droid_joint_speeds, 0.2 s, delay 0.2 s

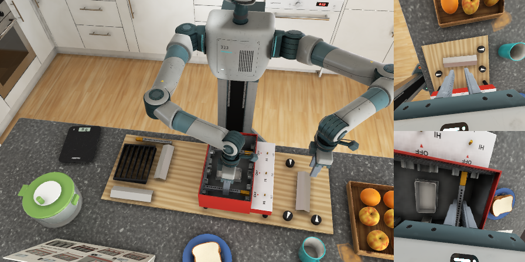R joints 91 9 -92 80 -101 87 -18, 699 26 1033, 21 -5 -98, 98 -1 21, 15. L joints 108 53 -101 99 -80 91 -45, 607 350 1121, 0 0 -100, 100 -1 0, 32. Torso joints 776. Base. Camera 1288 76 2193, -59 -15 -79, -18 98 -5

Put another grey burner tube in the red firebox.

[-0.06, -0.17, 0.08, -0.60, 0.35, 0.21, -0.47, 1.00, 0.00, 0.00, 0.00, 0.01, 0.00, 0.00, 0.00, 0.75, 0.000, 0.000, 0.000, 0.00]
